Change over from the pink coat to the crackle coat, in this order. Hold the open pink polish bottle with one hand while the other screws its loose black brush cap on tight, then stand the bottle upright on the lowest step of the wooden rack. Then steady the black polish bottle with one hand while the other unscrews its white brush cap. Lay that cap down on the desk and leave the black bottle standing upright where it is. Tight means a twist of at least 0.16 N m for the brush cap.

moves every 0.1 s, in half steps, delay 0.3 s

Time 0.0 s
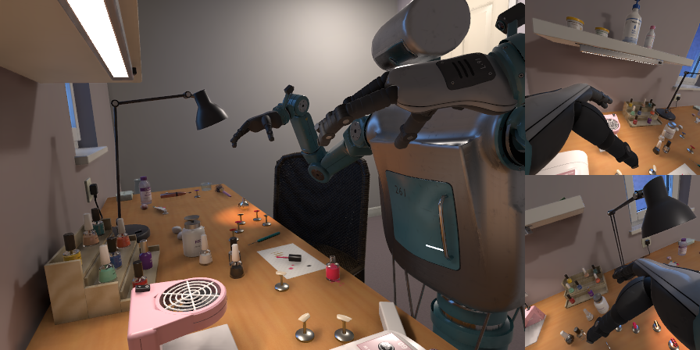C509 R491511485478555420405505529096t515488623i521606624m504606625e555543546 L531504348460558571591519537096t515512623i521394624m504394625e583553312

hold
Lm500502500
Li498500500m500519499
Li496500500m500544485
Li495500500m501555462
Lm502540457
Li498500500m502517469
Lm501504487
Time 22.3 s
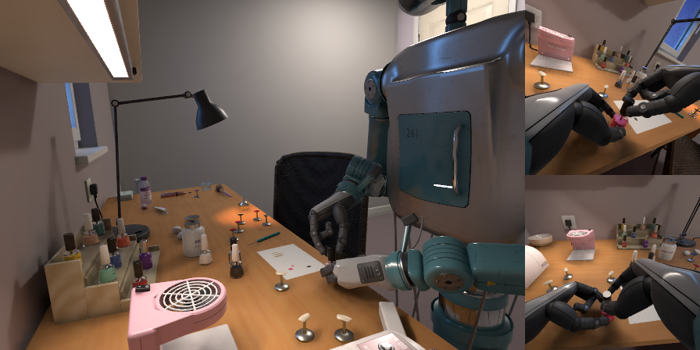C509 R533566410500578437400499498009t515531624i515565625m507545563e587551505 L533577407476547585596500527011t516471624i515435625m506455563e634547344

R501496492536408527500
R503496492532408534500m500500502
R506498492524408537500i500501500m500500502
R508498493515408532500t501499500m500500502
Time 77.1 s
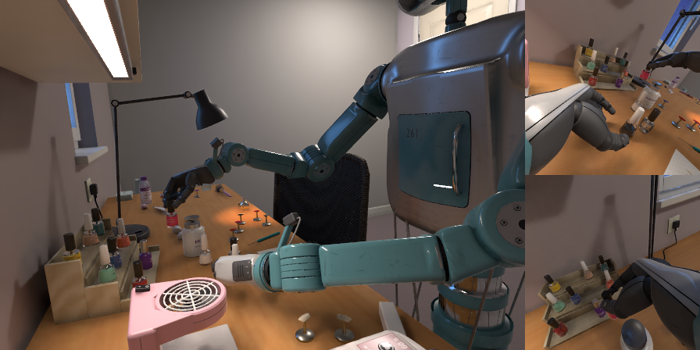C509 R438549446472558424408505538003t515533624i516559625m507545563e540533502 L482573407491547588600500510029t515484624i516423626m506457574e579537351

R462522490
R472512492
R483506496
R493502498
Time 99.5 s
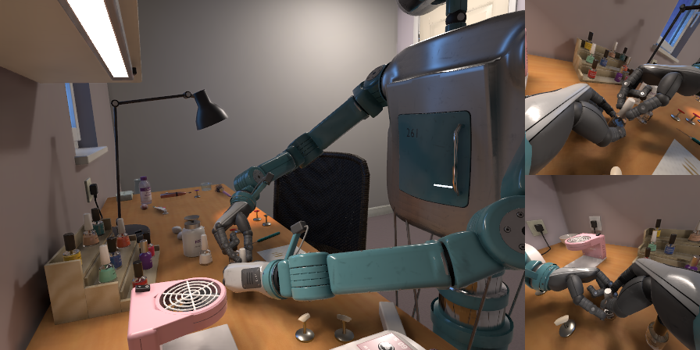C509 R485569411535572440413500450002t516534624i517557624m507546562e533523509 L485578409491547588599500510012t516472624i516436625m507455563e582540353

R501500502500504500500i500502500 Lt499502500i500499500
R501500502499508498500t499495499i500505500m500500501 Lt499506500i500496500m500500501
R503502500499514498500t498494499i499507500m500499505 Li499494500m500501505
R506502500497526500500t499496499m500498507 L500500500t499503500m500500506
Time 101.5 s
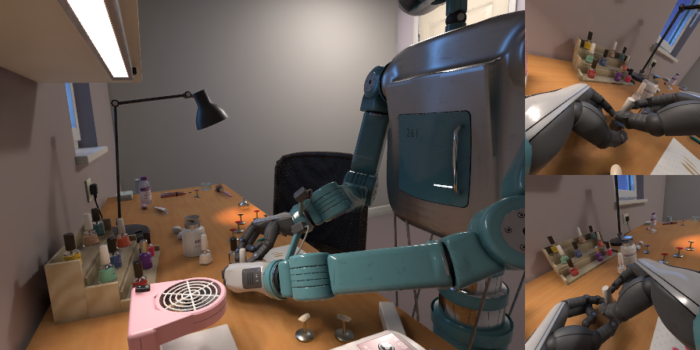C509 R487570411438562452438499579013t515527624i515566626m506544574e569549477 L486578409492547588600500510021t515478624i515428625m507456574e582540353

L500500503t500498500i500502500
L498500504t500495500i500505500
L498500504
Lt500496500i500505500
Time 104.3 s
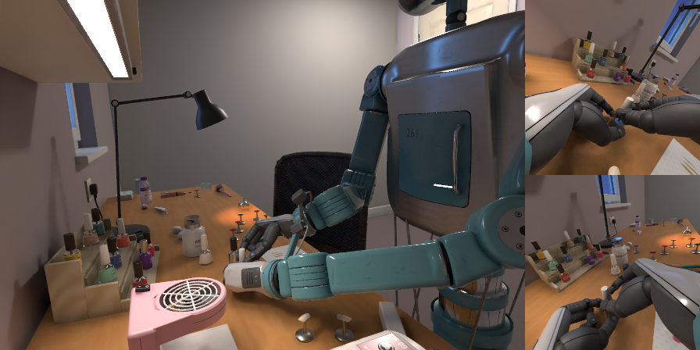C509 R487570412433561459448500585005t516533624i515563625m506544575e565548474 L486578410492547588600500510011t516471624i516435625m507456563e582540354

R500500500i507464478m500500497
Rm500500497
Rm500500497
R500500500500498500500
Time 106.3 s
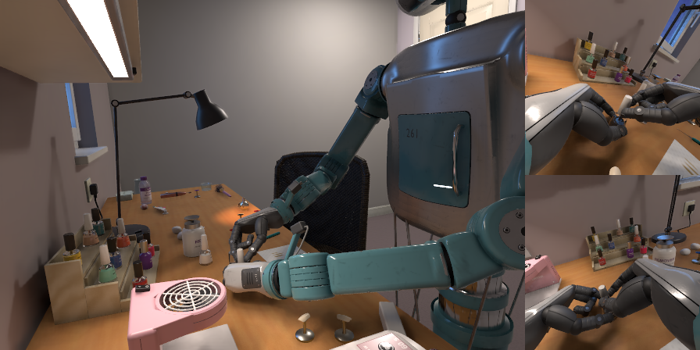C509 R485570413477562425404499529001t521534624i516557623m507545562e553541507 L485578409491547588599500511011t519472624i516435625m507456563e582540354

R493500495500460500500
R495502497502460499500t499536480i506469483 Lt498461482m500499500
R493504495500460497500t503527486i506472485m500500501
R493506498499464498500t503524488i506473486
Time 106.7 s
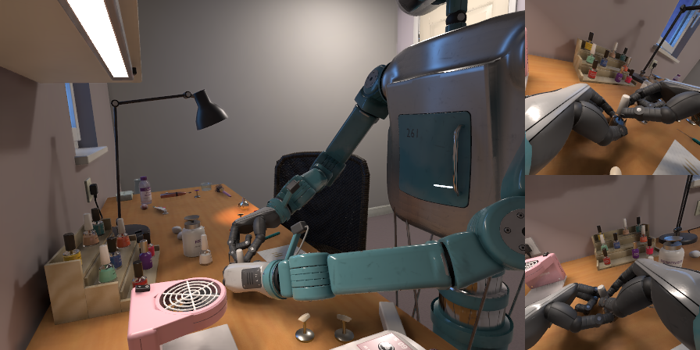C509 R485570412485562423402499519000t519537623i516556623m507545562e549537510 L485578409490547588599500511011t520471624i515435625m507456563e582540353

R496506498500478500500
Rt502519491i504478489m500500501
Rt502514494i503483492m500499502
Rt501510496i502488494
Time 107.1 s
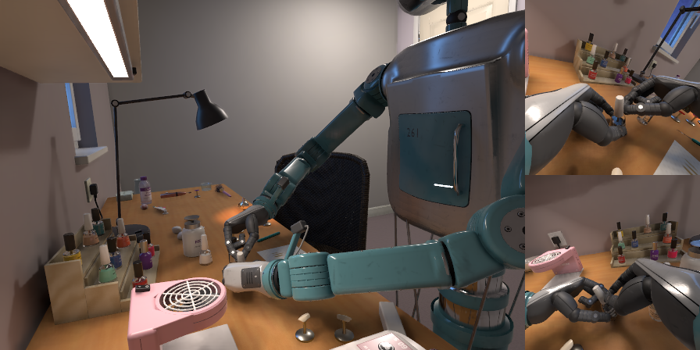C509 R485569412507562421400499491000t516545621i517554623m507545563e539526515 L485577409491547588599500511011t518471624i516435625m507455563e582540353

R500504494t499498502i499501501m500499507
Rt499494502i498504501
R500504497t500488502i499510501
Rt500484502i498513501m500500502 Lt499461481i507538480
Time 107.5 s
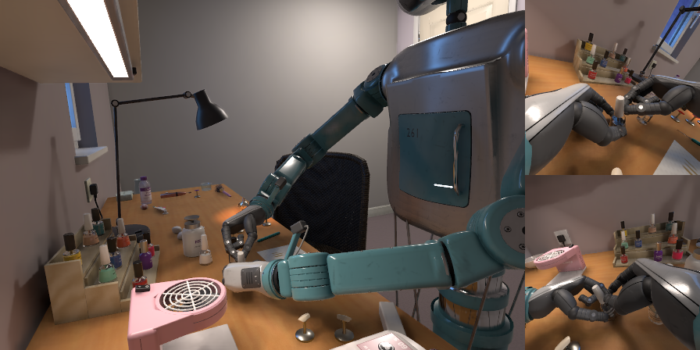C509 R484570412509562422401499487000t516544621i518554624m507544565e537524515 L485577409491546588599500510011t518471624i516435625m507455563e582540353

R500504497t501484502i499512501m500500502
Rt502485502i499506501m500500502
R500502497t503488501m499500502
Rt501496500m499500502
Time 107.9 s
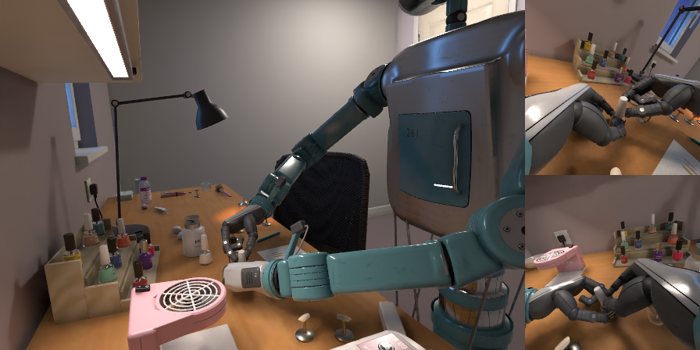C509 R484569413509562422401499487001t514537623i516562625m507544571e537524516 L485577409491546588600500510011t515471624i516435625m507455563e582540353

Rt500502500
Rm500500501
hold
hold
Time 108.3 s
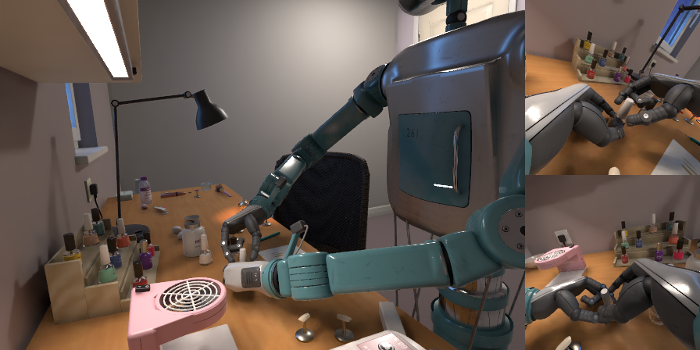C509 R485570412510562422401499487019t516522624i515568626m506543573e537524515 L485578409492547588600500510011t513471624i515435625m507455563e582540354

hold
hold
Lt505462482
hold
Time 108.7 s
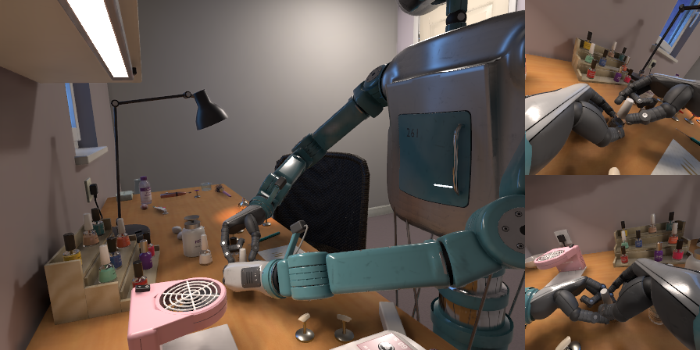C509 R484570412510562422401499487016t516525625i515568626m506543574e537524515 L485578409492547588600500510011t513471624i515435625m507455563e582540354

hold
R504500499500508500500 L501502502
R509498498500520500500 L503498500500502500500
R513498497497534500500 L504496499500506500500
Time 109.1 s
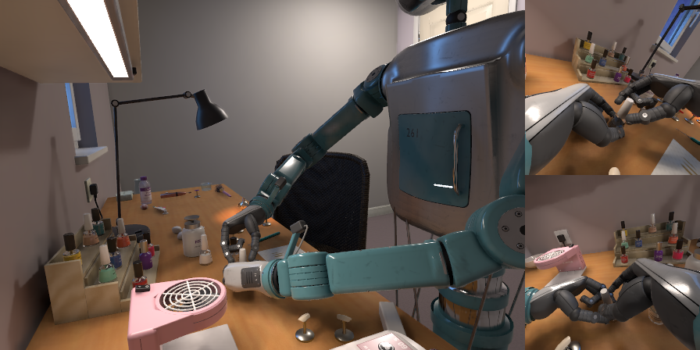C509 R484570412510562422401499487016t516525625i515568626m506543574e537524515 L485578409492547588600500510011t514471624i515435625m507455563e582540354

R513498497494546500500e570572468 L504496499500512500500
R516502497489556502500e586578450 L505496496500518500500
R517502496484562506500e597578432 L505498496500520500500
R520504496481564508500e604570416 L506500498500520500500
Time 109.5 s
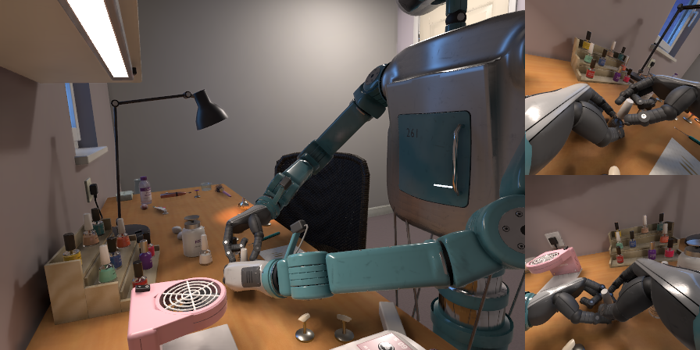C509 R486569412499561421400500501016t516525625i515568626m506543574e544531514 L486577409493547588600500508011t513471624i515435625m507455563e581539353

R519504494479564510500e601556405 L507502499500518500500t508462482i507537481
R516504494482564513500e586538397 L505502496500514500500
R515504493485562513500e565520394 L503504497500508500500
R511504491488558513500e542504395 L502504499
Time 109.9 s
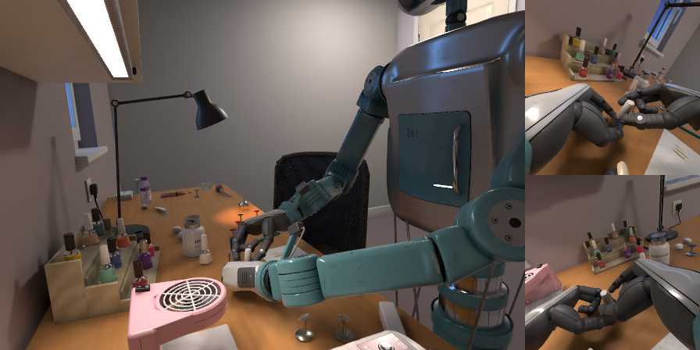C509 R488569411464553423409499542016t516525625i515568626m506543574e563547501 L488577409506547588600499494011t511471624i515435625m507455563e577537354

R508504491491554511500e513494407 L501506502
R506502489495544510500e487488427
R503500492498536507500e476486444
R502500496498524504500e479488463 L500504500t507461481
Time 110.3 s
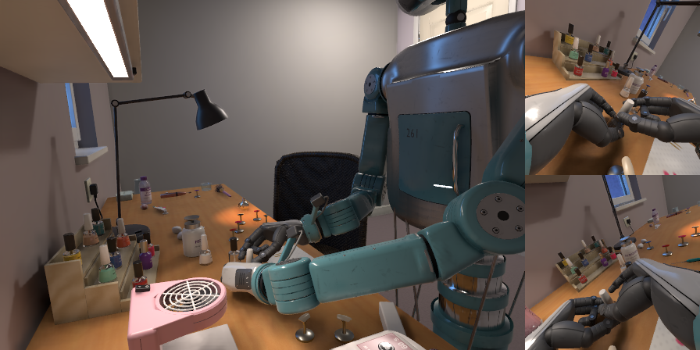C509 R489569411429540442437500577016t516525625i515568626m506543574e577552480 L489577408511547588599500487011t513471624i516435625m507455563e574535355

R500500497498512501500
R500500500499506498500e488494495
Re484496500
R499502498502500499500
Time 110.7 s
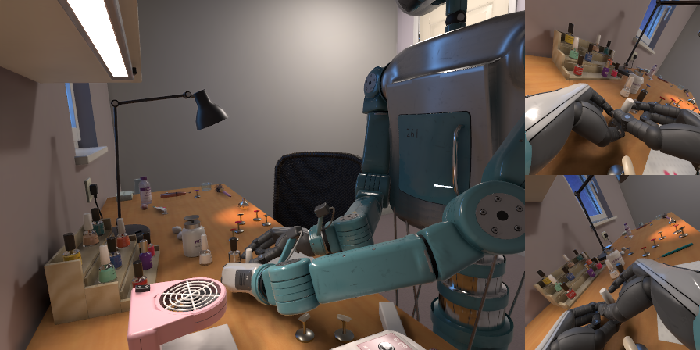C509 R490569410414533462459499591016t516525625i515568626m506543574e574549468 L488578408511547588599500487011t514471624i516435625m507455563e574535355

hold
hold
hold
Rt499503500i500496500 Lt505460480i507538480
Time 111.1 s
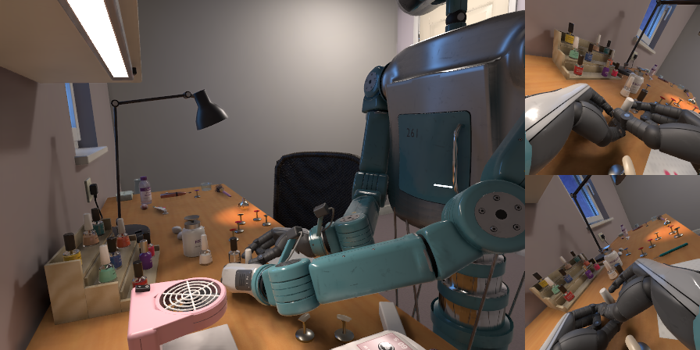C509 R490569410413534464462500593016t516525625i515568626m506543574e572548467 L488578408511547588599500487011t516471624i516435625m507455563e574535355

R501502502t499505500i500494500e490500506
Rt499505500i500493500e485500507 L502504499i507539479
Rt500505500i500493500
Rt500505500i501493500e488498505
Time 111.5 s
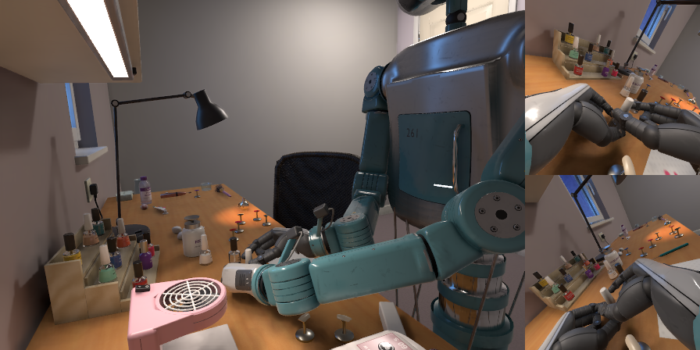C509 R490569410413534464462500592015t515526625i515568626m506543574e572548467 L489578409511547588599500487011t516471624i516435625m507455563e574535355

Rt501505500 L500504500
Rt501508498i502490497e485496505
Rt503524490i505475488m500500497
Rt505537480i508462477e485496505
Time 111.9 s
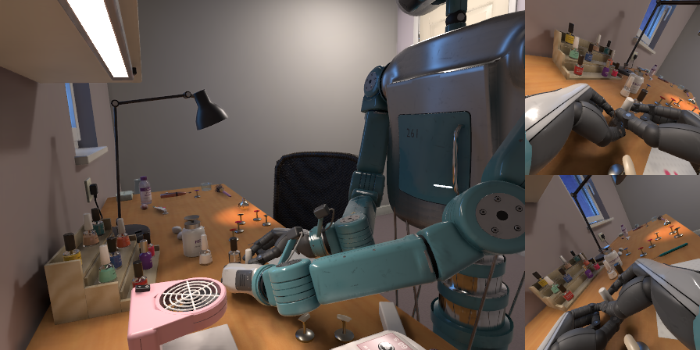C509 R490570410413534464462499592005t515531625i515561626m506543574e569548469 L489578408511547588599500487011t516471624i516435625m507455563e574535355

Rt505542477i509460474m500500497
Ri509460474m500500497e485498505
Rt506540478m500500497
Ri509459474m500500497e488498505
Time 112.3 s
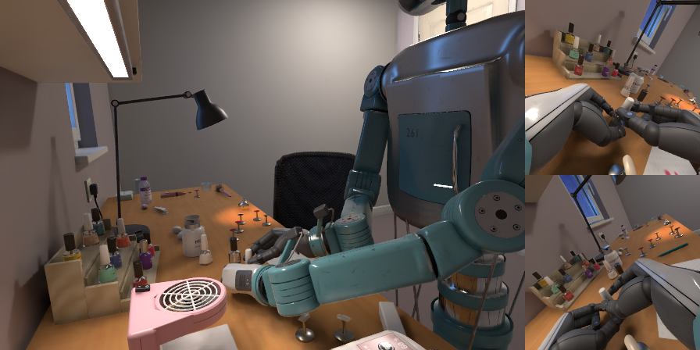C509 R490570410413534464462499592002t515533624i516558625m506544572e567548469 L489578408511547588599500487011t516471624i516435625m507455563e574535355

Rm500500497
hold
Rm500500497
hold
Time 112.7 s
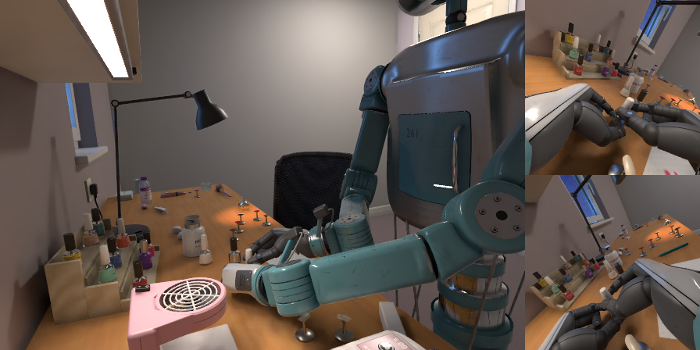C509 R490570410413534464462500592001t515534624i516558626m506544569e564547470 L489578408511547588599500487011t516471624i516435625m507455563e574535355

Rm500500497
R501500502500498500500
R500500503500484500500e492504536
R500500506500468500500m500501498 Lt506459479
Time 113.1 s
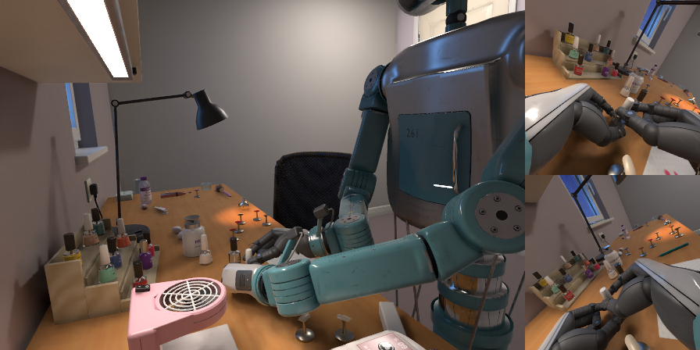C509 R490570410413534464462499592001t515534624i516558626m506544566e564547470 L489578408511547588599500487011t516471624i516435625m507455563e574535355

R498500507500460500500
R498500507500458500500
R497500505500458500500e497498576
R497500505500458500500e509498569
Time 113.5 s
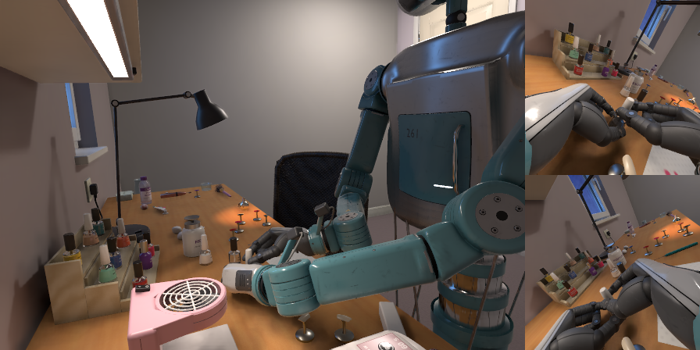C509 R490570411418534455452499588002t516534624i516558625m506544563e562548477 L489578408511547588599500487011t517472624i516435625m507455563e574535355

R495498504500458500500e515498564
R497498503500460500500e514498556
R498498501498474501500 Lt502458479i507538480
hold
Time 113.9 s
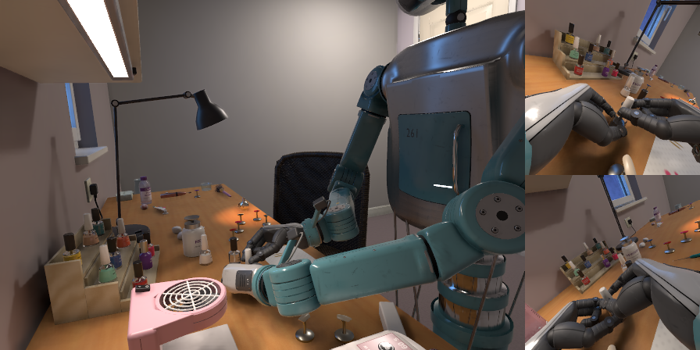C509 R489570411434535433429499570002t517533624i516557625m506545562e561547492 L489578408511547588599500488012t519472624i516436624m507455563e574535355

Rt503542476i509461475
hold
R502498499499494498500
R499498498499482498500e501496523
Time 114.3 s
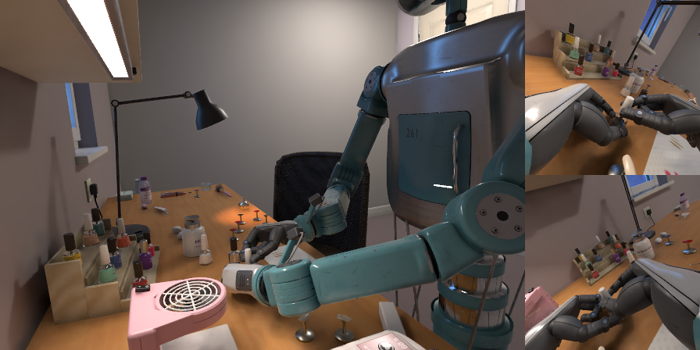C509 R489570411447534423418499557003t518533624i516557625m506545562e563547500 L489578408511547588599500488012t519473624i515437624m507455563e575535355

R497498500500468500500e499490535 Lt500458479
R497498503498460501500e492486543
R496498501498458501500e487482543
R497498500500458500500t501543476i508463477
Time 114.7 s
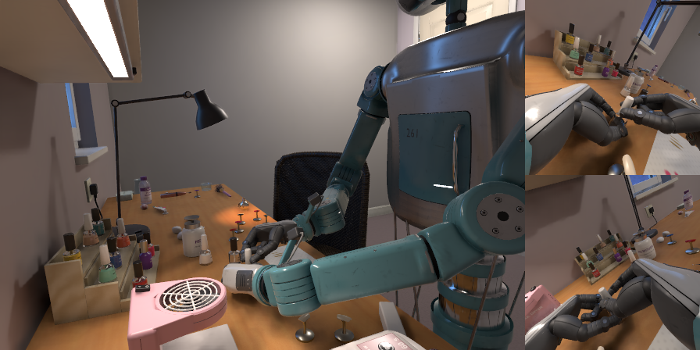C509 R489570411451535420415500553003t518533624i516556625m506545562e563547501 L489578408511547588599500488012t519473624i515437624m507455563e575535355

R497496500499460498500e475478532
R499496498497474500500
hold
R502498499 Lt499457478i507536481
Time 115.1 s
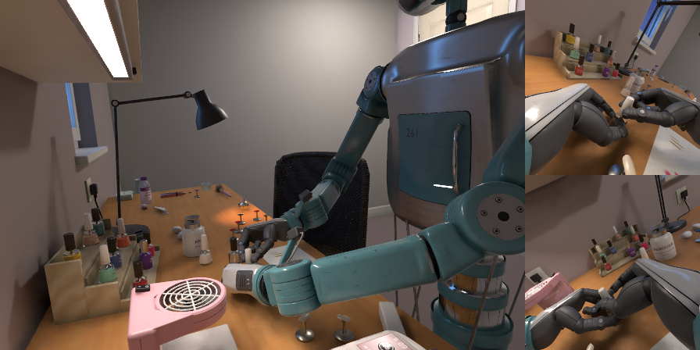C509 R489570411473535410404499528003t519532625i516556624m506545562e559543509 L489578408510547588599500488013t519474624i515437624m507455563e575535355

R500498500500498500500t503542476i509461475
hold
hold
R500500503t502531486i506468483 Lt503461481i506536481
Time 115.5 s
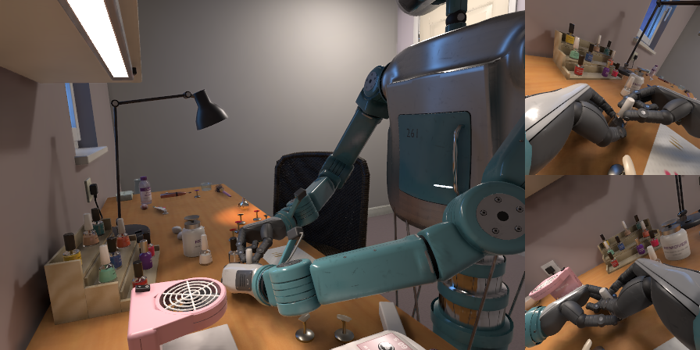C509 R489570411484534407402499517002t515534624i516557625m506545562e558542511 L488578409511547588599500488012t516473624i516437625m507455563e574535355

Rt501511497i502488496 Lt502465485i505533485
R501500502503500500500t500499500i500501500 Lt501468487i504530487
R500498500504500499500t500499500 L502502499t501470488i504528488
R500498500509500498500t500499499i500501499 Lt501472489i503527489
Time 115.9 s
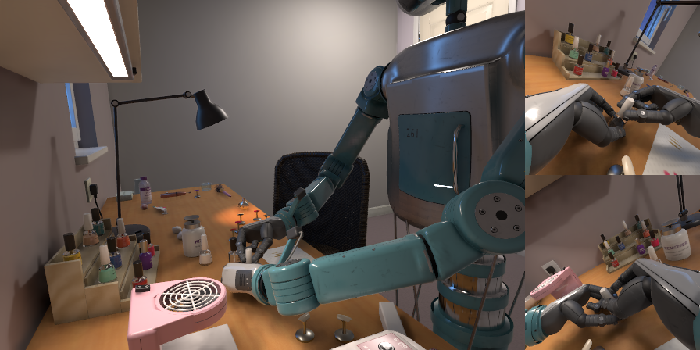C509 R489570411484534407401499517002t515534624i516558625m506545562e558542512 L488578409511547588599500487012t515472624i516436625m507455563e574535355

R499496498514502498500t500499499i500501499 L499500498t501473490i503526489
R499492498526504496500t500495500i499504500m500500502 L499498498t501474490i504525490
R496488498540506492500t500494500i499507500m500497504 L498496501t501475491i502524490
R493488501551506488500i499505500m500500505e421448488 L495498504500496500500t503476492i500524491
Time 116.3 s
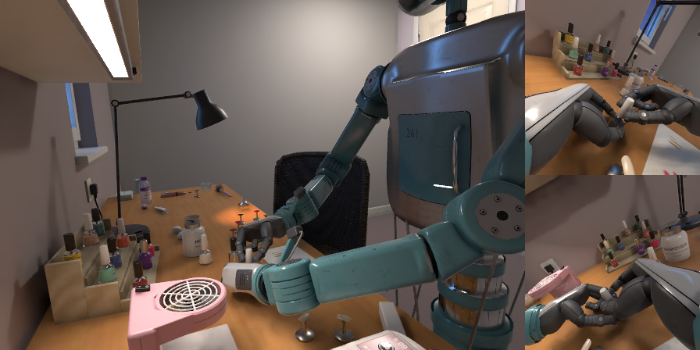C509 R489570411484538409401500517006t515531624i516561626m506545562e556540512 L489578409511547588599500487012t515472624i515435625m507455563e574535355

R491490502556504486500t500499500m500498505 L492498509500492500500
R487488506561504485500m500500507 L489498515500488500500t504476492
R485488507562506483500 L484500519500486500500t504477492
R482490510559506483500t500501500m500501504 L482500518500484500500t505477492
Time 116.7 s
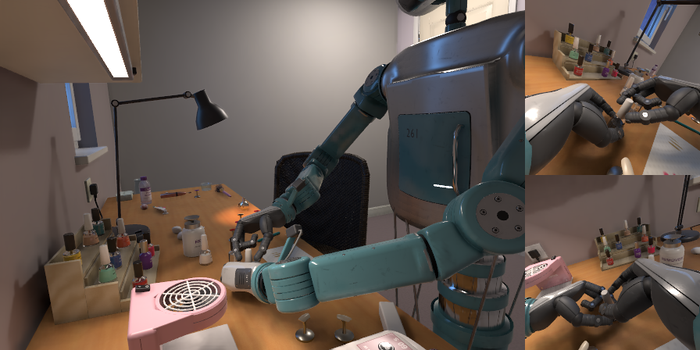C509 R488568411483561422402499521014t515526624i515566625m506543566e544533512 L488577409510547588599499489012t513471623i515434625m507455563e575535355

R479492510555506484500 L482500518500484500500
R479492510551506485500m500501502e460462432 L484500519501484502500
R481494508546506486500 L486500517501486502500
R485496505539506487500 L490502513500490500500t506477492i501524491e498500504
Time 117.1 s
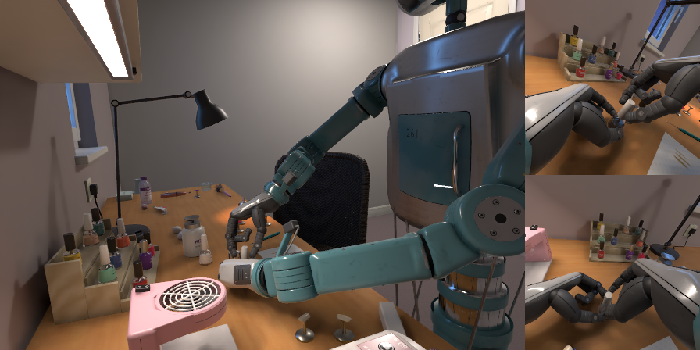C509 R485567415489589457403500525014t515526624i515567625m506543573e531524501 L485577412502547588600499498011t512471623i518434626m507455563e576536357

R491498502531506490500 L494504508500492500500
R494498500522506495500 L496504501
R499500498511504498500 L498504501
R502502499504502499500
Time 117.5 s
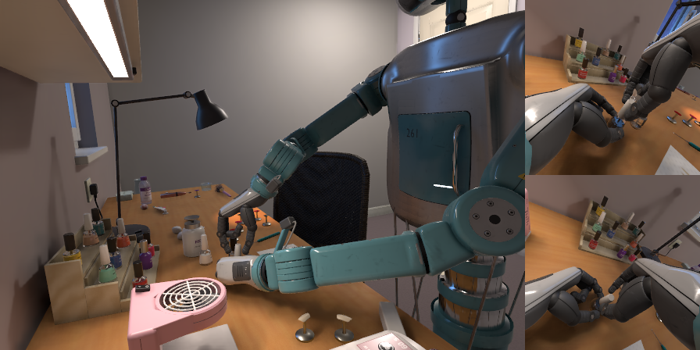C509 R482566417497599489404500529014t515526624i515567625m507544574e525518487 L481578416493547588600500508012t513471623i517434625m507455563e576537359

R500502500
hold
hold
R497500500500504500500t500502500i500498500
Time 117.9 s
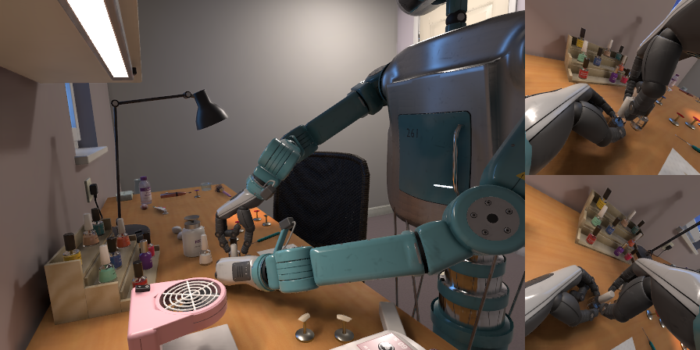C509 R481566418499600500405499532014t515526624i515567625m507544574e524516481 L481578416491546588600500510012t516472624i515435625m507455563e576537360

R497500500500508500500t500504500i500496500
R497500500500510500500i500496500
R497502500500508500500t500503500i500495500
Rt500503500i500495500
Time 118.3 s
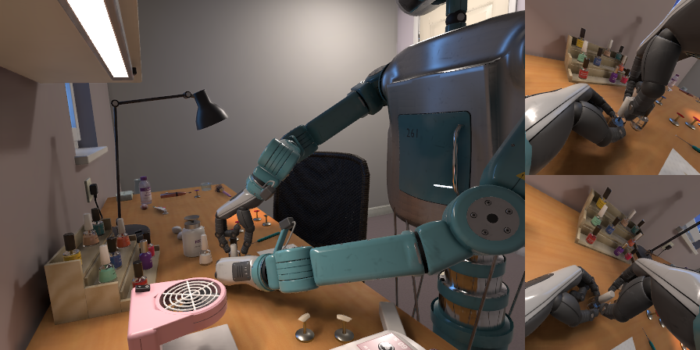C509 R481566418500600500405499533013t515527624i515567625m507544574e524516481 L481578416491546588600500510012t516472624i515434625m507455563e576537360

R499500498500498500500t500503500i501495500
R499500498500488500500t500503501i500501500
R500500500500476500500t500503501i500501500
R500500500500456500500t500504500
